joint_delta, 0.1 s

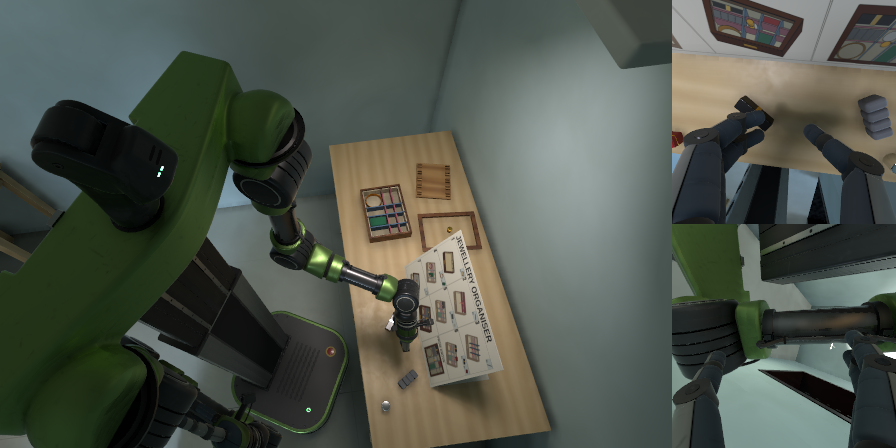R joints 7 -43 129 0 104 0, 66 -219 1421, -76 9 64, -63 8 -77, 126, tips 0 -75 146, 12 74 147, -12 74 147. L joints 2 -9 89 34 -67 106, 415 184 882, -4 7 -100, 46 -88 -8, 42, tips 0 31 146, 12 -29 146, -12 -29 146. Torso joints 841. Base. Camera 374 -135 2184, -21 42 -88, 93 36 -4

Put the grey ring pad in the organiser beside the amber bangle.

R501500500500500501500 L364542454405691827499t500500500i500500500m500501500 B500500500
